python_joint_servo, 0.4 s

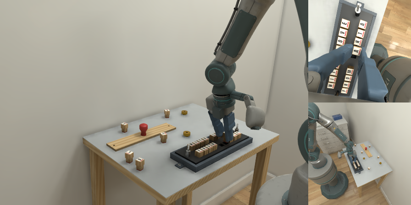R joints 20 19 133 -33 30 -74, 373 -197 56, -6 -27 -96, -99 13 3, 19. Torso joints 109. Camera -35 643 494, 63 -70 -34, -74 -67 2
arm.servo_j([0.347, 0.327, 2.325, -0.581, 0.529, -1.284])
arm.gripper.move(0.019)
torso.move(0.109)

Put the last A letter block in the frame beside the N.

arm.servo_j([0.345, 0.331, 2.324, -0.583, 0.527, -1.280])
arm.gripper.move(0.000)
